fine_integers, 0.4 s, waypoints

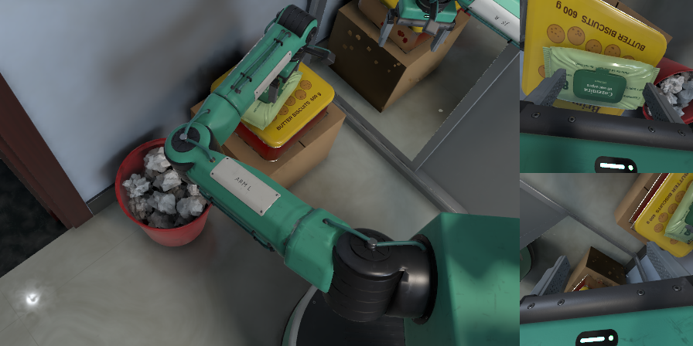R 637 93 701, 0 0 -100, 0 100 0, 110. L 640 351 508, 1 0 -100, -89 46 -1, 110. Camera -115 460 1518, 43 -5 -90, 5 -99 9
63721,9282,70072,-6,-31396,31,11000,64048,35082,50777,-16346,26761,-59,11000

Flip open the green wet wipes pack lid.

63725,9267,70067,-6,-31407,15,11000,64339,34792,48310,-16298,26807,-68,10836
